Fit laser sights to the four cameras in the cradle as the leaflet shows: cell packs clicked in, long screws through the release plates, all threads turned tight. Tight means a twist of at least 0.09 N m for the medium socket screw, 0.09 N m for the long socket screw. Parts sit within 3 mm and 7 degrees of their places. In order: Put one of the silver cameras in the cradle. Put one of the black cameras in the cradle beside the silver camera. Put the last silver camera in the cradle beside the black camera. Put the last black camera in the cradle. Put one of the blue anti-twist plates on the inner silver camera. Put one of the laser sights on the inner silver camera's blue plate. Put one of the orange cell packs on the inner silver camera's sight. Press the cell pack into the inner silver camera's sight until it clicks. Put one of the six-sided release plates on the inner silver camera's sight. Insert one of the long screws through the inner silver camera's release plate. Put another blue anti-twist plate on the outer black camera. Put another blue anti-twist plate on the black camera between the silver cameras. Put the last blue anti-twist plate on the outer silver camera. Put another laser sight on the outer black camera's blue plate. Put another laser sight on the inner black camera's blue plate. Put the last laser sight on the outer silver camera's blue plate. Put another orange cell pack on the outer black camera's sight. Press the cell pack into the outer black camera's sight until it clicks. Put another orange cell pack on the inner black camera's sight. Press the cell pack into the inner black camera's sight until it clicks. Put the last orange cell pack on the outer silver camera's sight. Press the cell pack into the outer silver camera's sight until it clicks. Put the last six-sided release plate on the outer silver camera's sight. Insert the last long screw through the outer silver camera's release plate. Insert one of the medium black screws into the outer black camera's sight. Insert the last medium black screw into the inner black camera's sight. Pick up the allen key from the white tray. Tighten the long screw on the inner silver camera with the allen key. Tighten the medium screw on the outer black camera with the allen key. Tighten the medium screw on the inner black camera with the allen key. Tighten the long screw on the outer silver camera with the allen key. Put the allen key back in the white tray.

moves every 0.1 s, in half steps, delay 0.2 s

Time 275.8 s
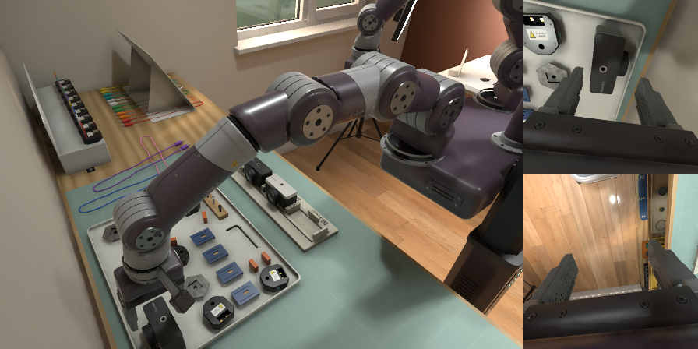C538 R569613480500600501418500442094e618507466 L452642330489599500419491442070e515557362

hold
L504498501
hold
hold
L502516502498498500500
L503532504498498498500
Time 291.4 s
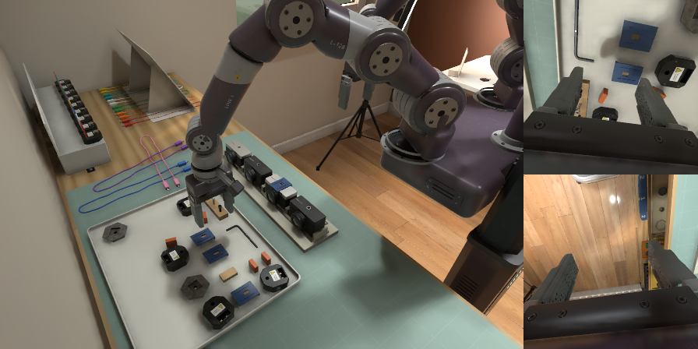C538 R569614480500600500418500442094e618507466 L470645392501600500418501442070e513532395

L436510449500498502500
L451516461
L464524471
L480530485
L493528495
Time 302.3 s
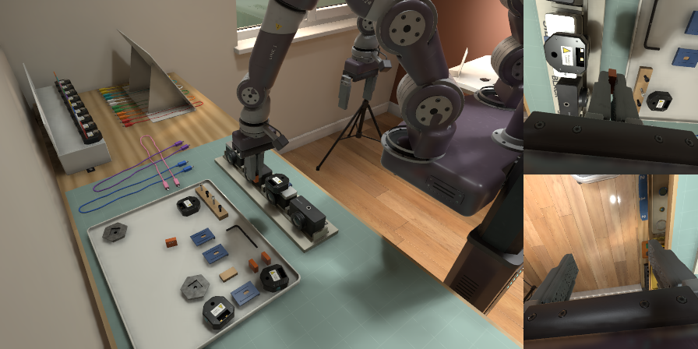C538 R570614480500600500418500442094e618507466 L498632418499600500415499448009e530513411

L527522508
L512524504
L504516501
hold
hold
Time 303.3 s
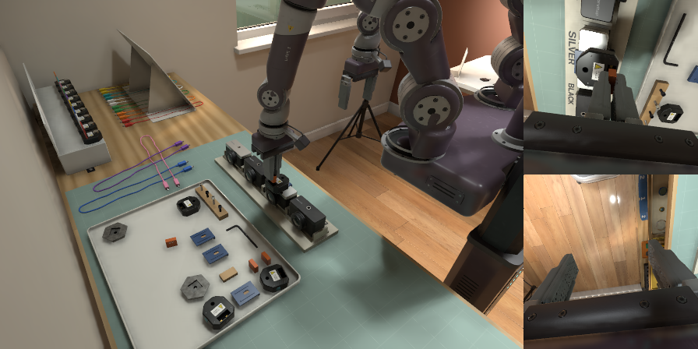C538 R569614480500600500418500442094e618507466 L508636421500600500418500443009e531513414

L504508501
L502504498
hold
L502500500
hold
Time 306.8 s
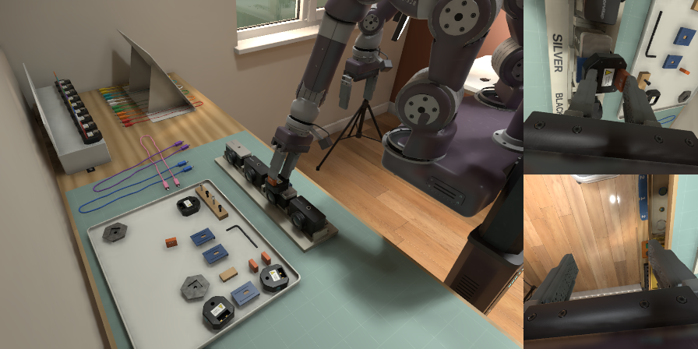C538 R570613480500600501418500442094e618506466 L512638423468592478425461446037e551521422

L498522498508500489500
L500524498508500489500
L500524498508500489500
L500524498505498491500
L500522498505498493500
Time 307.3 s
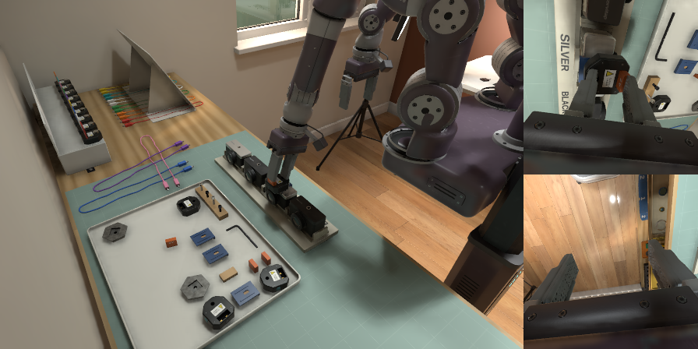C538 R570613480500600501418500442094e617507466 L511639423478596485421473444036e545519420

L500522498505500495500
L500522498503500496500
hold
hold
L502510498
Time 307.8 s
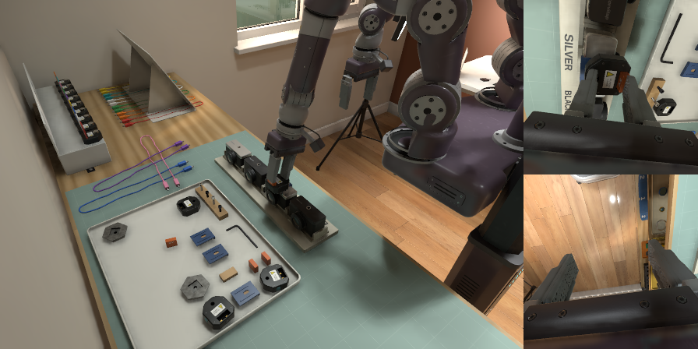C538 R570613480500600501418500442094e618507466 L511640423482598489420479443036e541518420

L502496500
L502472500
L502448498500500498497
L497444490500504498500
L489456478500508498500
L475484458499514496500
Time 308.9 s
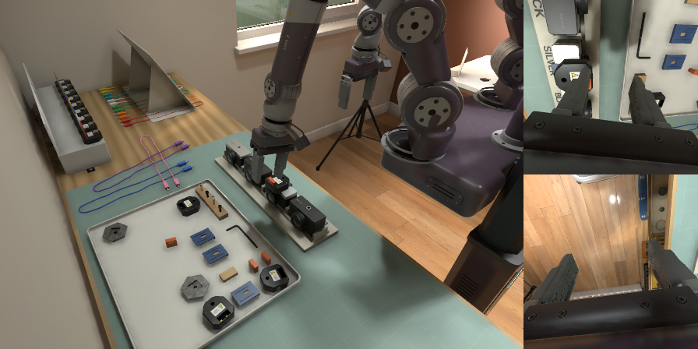C538 R569613480500600500418500442094e618506466 L502632410488599491410485458067e533510410

L431528398501540492500
L433530398501540494500
L431532398501540494500
L433530400501538494500
L440528409501534494500
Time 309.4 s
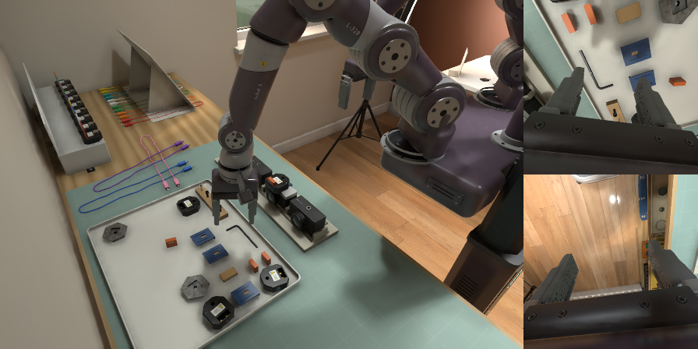C538 R569613480500600500418500442094e618506466 L483641383495600497400494494068e519523390

L446526420501530496500
L458530436502524498500
L472534454502518500500
L485534476500510500500
L495532491498504502500
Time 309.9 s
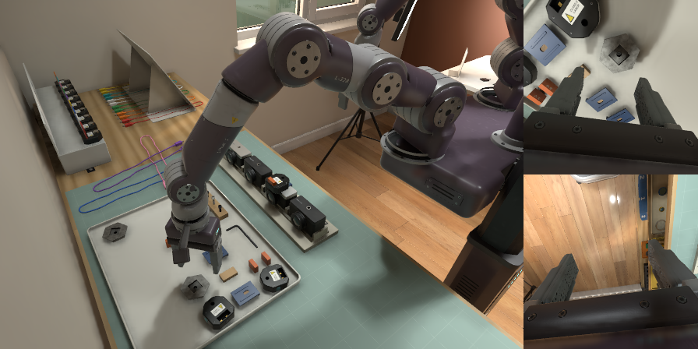C538 R569613480500600500418500442094e618506466 L466650360500600501403500524068e512542375

L500520498498502502500
hold
hold
hold
L500510500
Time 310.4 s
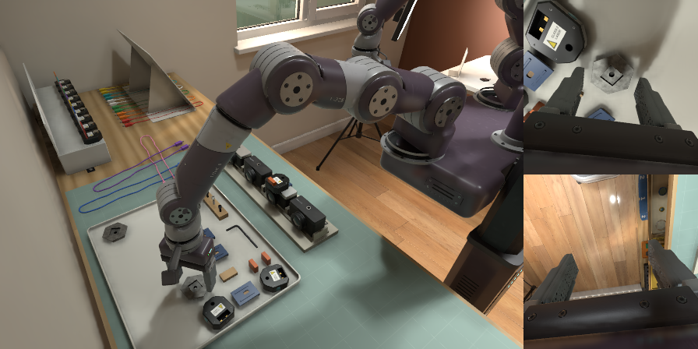C538 R569614480500600500418500442094e618506466 L464657357501600500404500529068e510550373

L500524500
L500526500
L502520500
L502508500
L502500500500500502460
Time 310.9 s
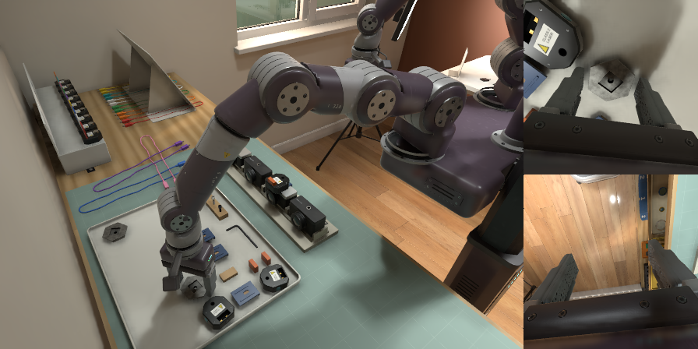C538 R569614480500600501418500442094e618506466 L464662357501600500404501529068e509553372

L502498500500500500460
L504498501500500500460
L504498501500500500490
L502498500500500500490
L502498500500500500490
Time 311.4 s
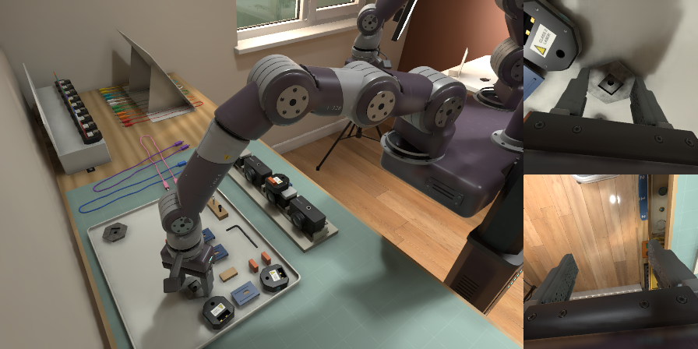C538 R569614480500600501418500442094e618506466 L464663357500600500404500529054e508554372

L502494500
L504474501
L505450505
L514438516500502500500
L526438534
L541452554500504500500
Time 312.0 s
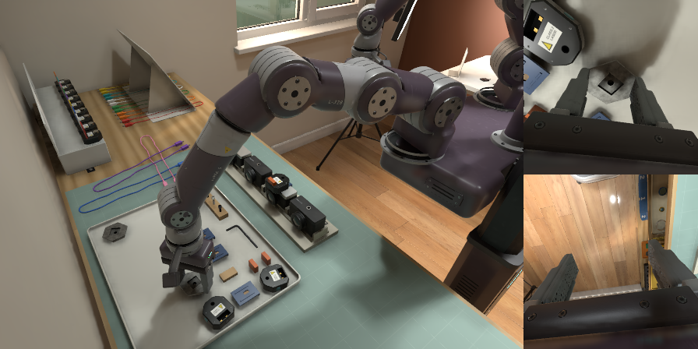C538 R569614480500600501418500442094e618506466 L464657357500600500404500529054e509550373

L555464572
L565466589502504498500
L572466598502506498500
L575464601502506498500
L577464603502506498500
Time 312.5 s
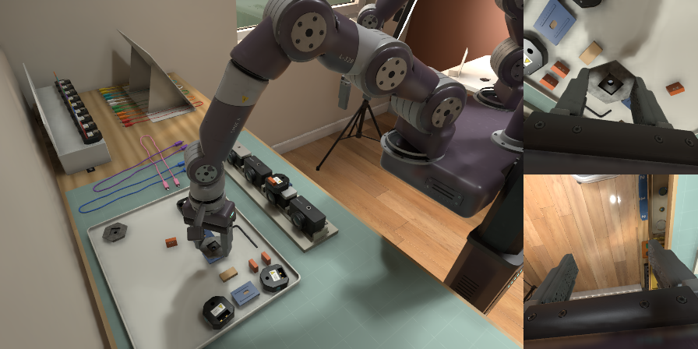C538 R569614480500600501418500442094e618506466 L476645373499600500405499532054e515531383

L577464603500506498500
L575466601500506498500
L575466601502506498500
L574466597502504498500e542462560
Re502504498 L567468588502504498500e539466554
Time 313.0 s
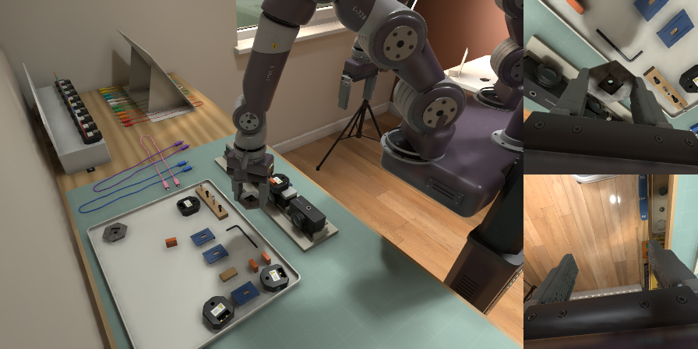C538 R569614480500600501418500442094e618506466 L496636401499600499407500538054e525515401

L555478572502504498500
L545498558502504498500
L534516547
L521528527
L509530509
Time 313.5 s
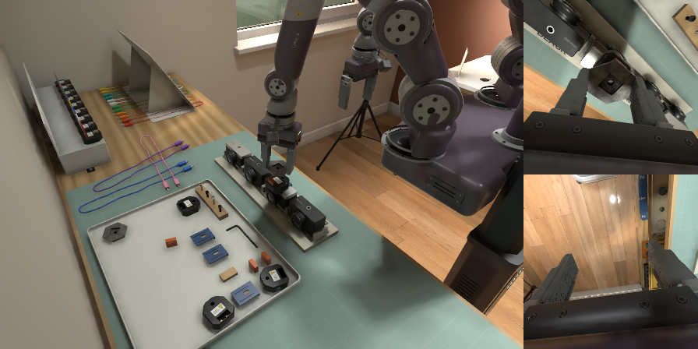C538 R569613480500600501418500442094e618507466 L512630423500600500409500542054e535508415

L504520503
hold
hold
hold
L504502499500502500500
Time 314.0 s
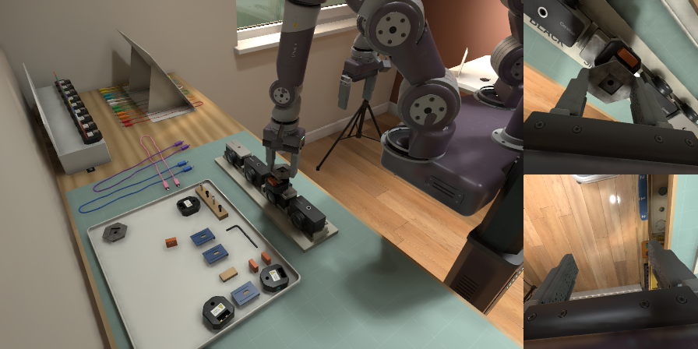C538 R569614480500600501418500442094e618507466 L515636426500600500409500542054e532512419

L504506497
L504508497
L504510499
L504508501
L502504500
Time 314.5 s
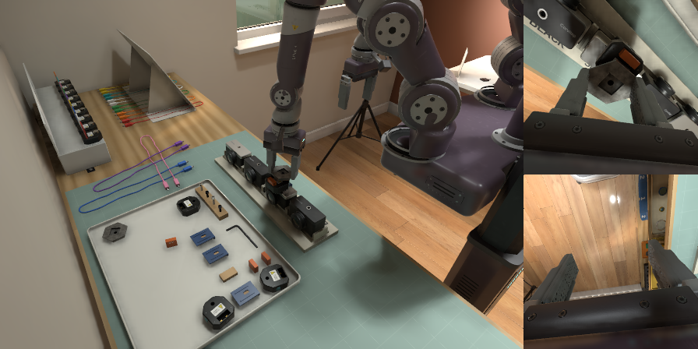C538 R569614480500600501418500442094e618507466 L515638426501600500410500543054e531513419

L502502500
L502504498
hold
hold
hold
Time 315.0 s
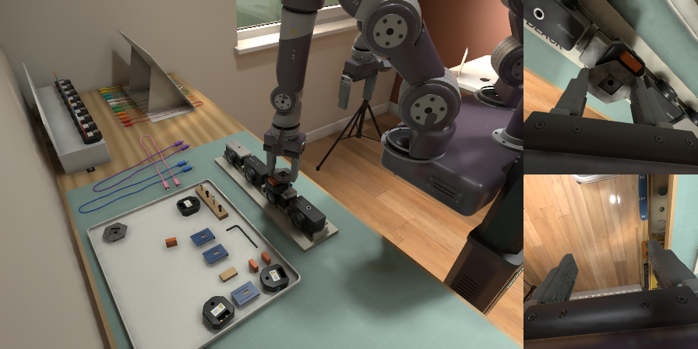C538 R569614480500600501418500442094e618507466 L515640426500600500409500542054e529515420

L504500501500502500511
hold
L502498500
hold
L502484498
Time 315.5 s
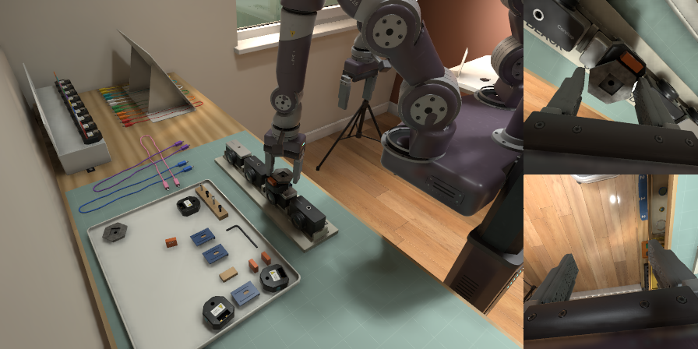C538 R569614480500600501418500442094e618507466 L515640426500600500410500543065e529515420

L502462498
L490452501
L471458506
L446476509500498500500
L426502512
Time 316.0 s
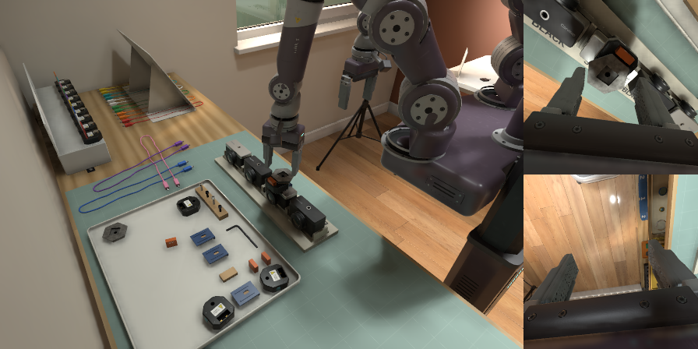C538 R570614480500600501418500442094e618507466 L513633426500600500410500543065e533510418

L407518514500500500460
L393524518500500502460
L384526519500498502468
L382524519
L389524517
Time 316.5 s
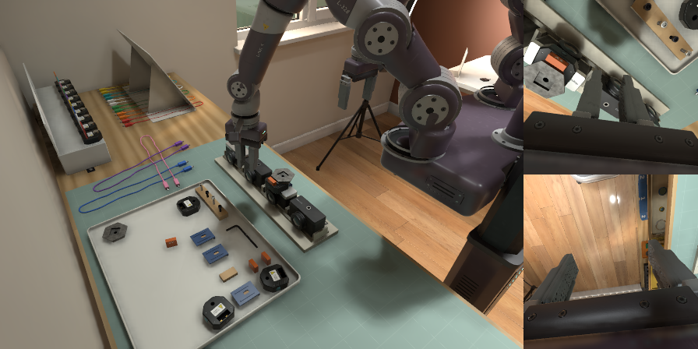C538 R569614480500600501418500442094e618507466 L488635431501600500409501542022e525517418

L401522515
L420524513
L440532510
L461536507
L484536502
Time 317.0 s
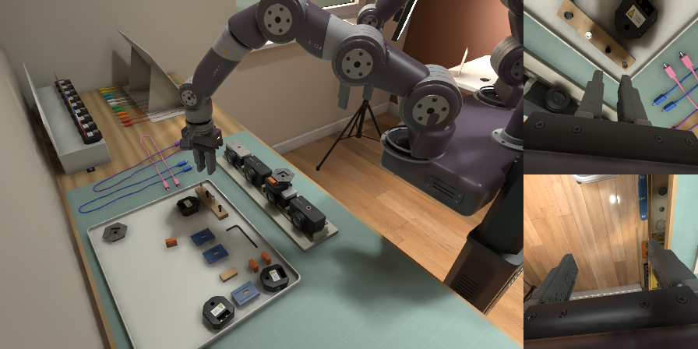C538 R569614480500600501418500442094e618507466 L461643435501600500409501542022e511538420

L498526502
L502512500
hold
hold
hold
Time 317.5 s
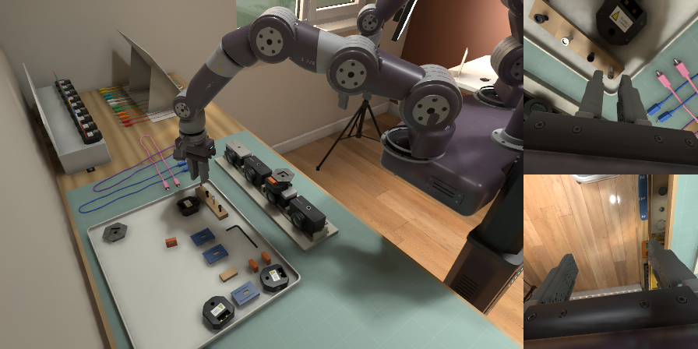C538 R569614480500600501418500442094e618507466 L457650436500600500409500542022e508547421

L504508501500498500500
L504520503
L502522502
L502516500
L502508498
L502500498502500500478
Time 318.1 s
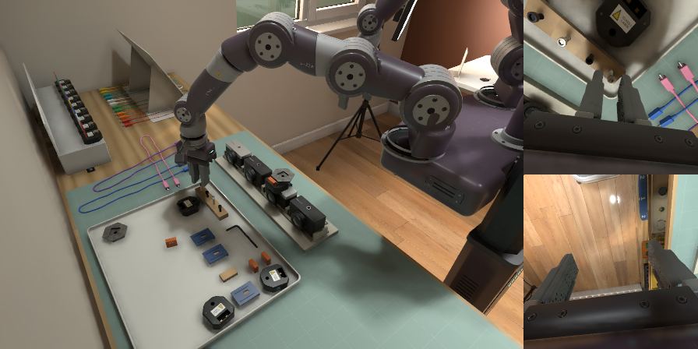C538 R569614480500600501418500442094e618507466 L457654436501600500409501541022e507550421

hold
hold
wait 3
L504492501
L504474501
L504454499
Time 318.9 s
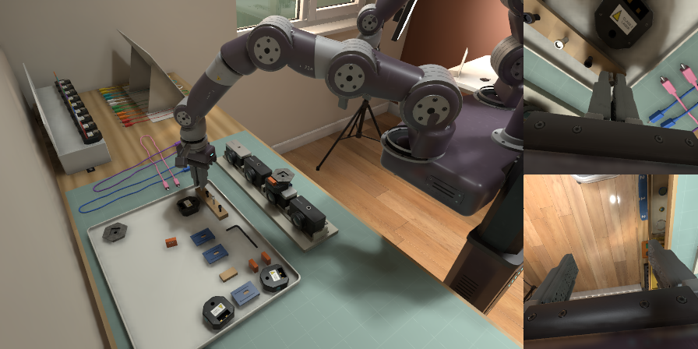C538 R569614480500600500418500442094e618507466 L457655436501600501409500541009e507551421

L512438498
L523432497
L543442494
L564454490
L587460485
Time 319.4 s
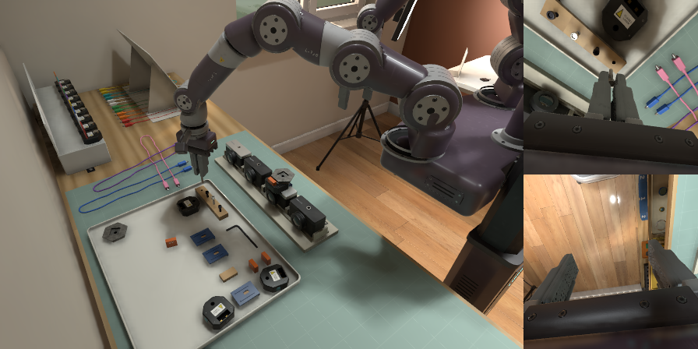C538 R569614480500600500418500442094e618507466 L459643436500600501409500541009e510540420

L603460484
L611458483
L614458481
L614460481
L607462482498502498500
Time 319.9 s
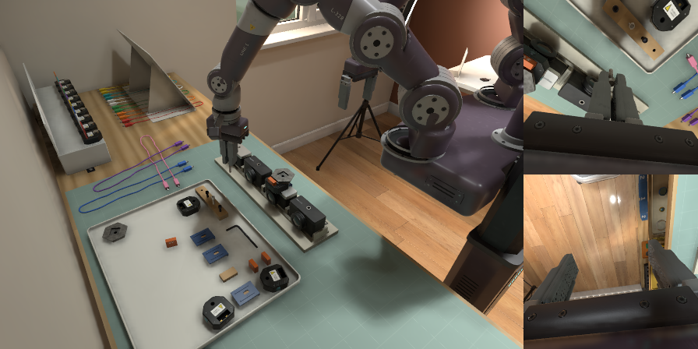C538 R569614480500600500418500442094e618507466 L483631432499600501409499541009e523519418

L593466484
L578476488
L564496490
L547516492
L527526496
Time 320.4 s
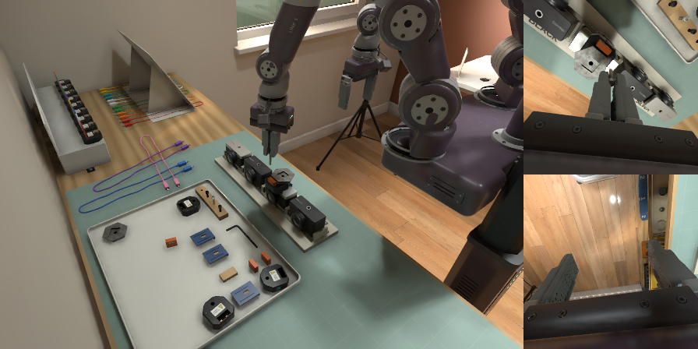C538 R569614480500600500418500442094e618507466 L509622427499600501409499542009e541504415

L512528498
L504516501
L504504501
hold
hold
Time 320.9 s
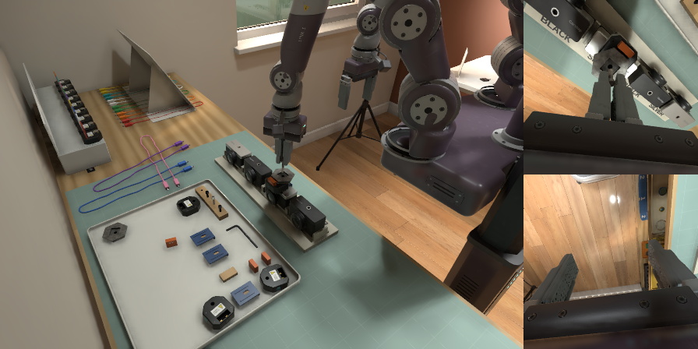C538 R569614480500600501418500442094e618507466 L515628426501600500409500542009e539506416

L502502498
L503508496
hold
hold
hold
